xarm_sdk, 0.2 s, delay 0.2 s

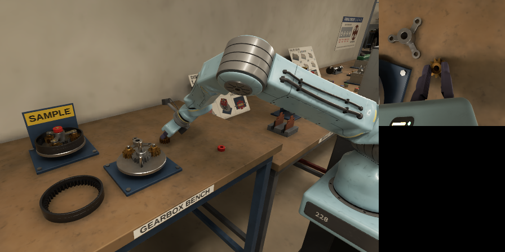R 304 -594 34, 29 -60 -75, -90 -44 0, 21. Base. Camera 741 65 431, -58 -70 -42, -77 64 1
arm.set_servo_cartesian([304.5, -594.0, 34.0, 179.8, -41.5, -63.9])
arm.set_gripper_position(248)
base.move(0.0, 0.0, 0.0)

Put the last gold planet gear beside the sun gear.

arm.set_servo_cartesian([337.7, -566.6, 91.8, 179.9, -41.6, -66.3])
arm.set_gripper_position(0)
base.move(-0.1, 0.0, 0.0)
